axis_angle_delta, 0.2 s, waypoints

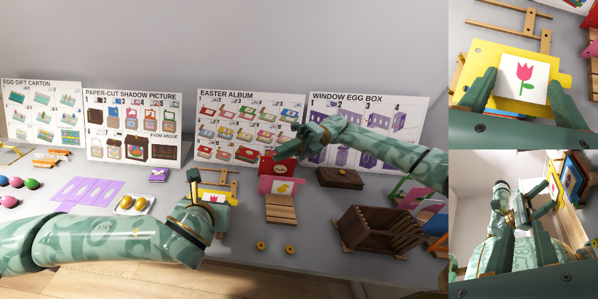R 454 -310 200, -4 99 -13, 14 -12 -98, 24. L 435 -102 106, 62 -38 -69, -51 -86 1, 65. Base. Head -22 39. Camera 177 -33 508, 72 -29 -63, -38 -93 0

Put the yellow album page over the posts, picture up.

right position: 0.0 0.0 0.0; rotation: 0.38 -0.41 0.83 0.2
left position: 0.0 0.3 -0.6; rotation: 0.56 0.50 0.66 1.5; gripper: 5.5
base: 0.0 0.0 0.0
head: 0.1 0.0
